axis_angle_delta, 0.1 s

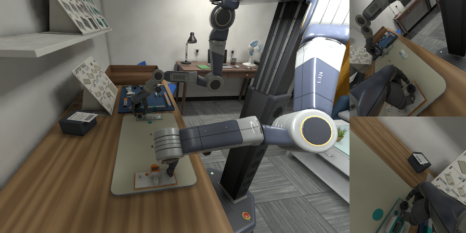R 458 -313 846, 0 0 -100, 100 -9 0, 18, tips 15 24 124, 15 70 126, 7 43 74, -10 40 66, -22 39 59. L 453 113 847, -1 0 -100, 38 93 0, 18, tips 15 -24 124, 15 -70 126, 7 -44 74, -10 -41 65, -21 -39 59. Base. Camera 630 470 1298, -39 -77 -51, -91 42 5

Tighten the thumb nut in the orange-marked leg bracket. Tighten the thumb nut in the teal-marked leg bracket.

right position: 0.0 0.0 0.1; rotation: 0.01 0.00 1.00 21.8; gripper: 1.8; thumb: 0.0 0.0 0.0; index: 0.0 0.0 0.0; middle: 0.0 0.0 0.0; ring: 0.0 0.0 0.0; little: 0.0 0.0 0.1
left position: 0.0 -0.1 0.0; rotation: 0.00 0.00 1.00 22.1; gripper: 1.8; thumb: 0.0 0.0 0.0; index: 0.0 0.0 0.0; middle: 0.0 0.0 0.0; ring: 0.0 0.1 0.0; little: 0.0 0.0 0.0
base: 0.0 0.0 0.0
